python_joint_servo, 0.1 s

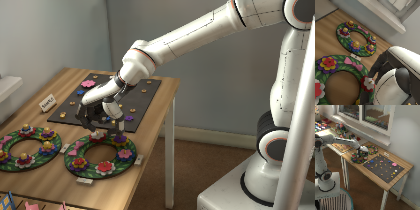R joints -33 -6 126 -16 27 7, 485 286 46, 0 1 -100, 89 45 1, 24, tips 24 35 155, 24 98 157, 9 62 105, -14 57 94, -30 56 84. Torso joints 271. Base. Camera -297 754 683, 64 -57 -52, -67 -74 -2
arm.servo_j([-0.576, -0.111, 2.202, -0.278, 0.468, 0.122])
arm.gripper.move(0.024)
arm.move_thumb(0.024, 0.035, 0.155)
arm.move_index(0.024, 0.098, 0.157)
arm.move_middle(0.009, 0.062, 0.105)
arm.move_ring(-0.014, 0.057, 0.094)
arm.move_little(-0.030, 0.056, 0.084)
torso.move(0.271)
base.move(0.000, 0.000, 0.000)

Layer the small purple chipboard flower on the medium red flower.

arm.servo_j([-0.441, -0.132, 2.222, -0.113, 0.468, -0.132])
arm.move_index(0.023, 0.098, 0.156)
